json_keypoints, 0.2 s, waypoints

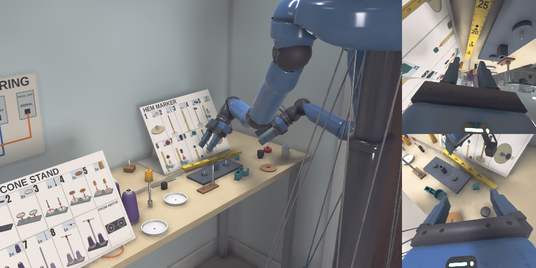R 409 -120 118, 55 55 -62, 71 -71 0, 94. L 557 73 88, 9 70 -71, -99 12 0, 43. Base. Camera -635 1386 822, 64 -68 -36, -73 -68 1
{"right": {"points": [342.8, -186.5, 192.4, 369.0, -79.6, 118.0, 449.5, -160.4, 117.7]}, "left": {"points": [546.5, -11.1, 173.2, 525.5, 76.8, 88.2, 588.0, 69.2, 88.2]}, "base": [0.0, 0.0, 0.000]}

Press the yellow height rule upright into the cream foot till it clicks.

{"right": {"points": [342.8, -186.4, 192.5, 369.1, -79.5, 118.0, 449.6, -160.3, 117.8]}, "left": {"points": [546.6, -5.7, 155.5, 527.5, 81.9, 70.5, 586.0, 74.8, 70.5]}}
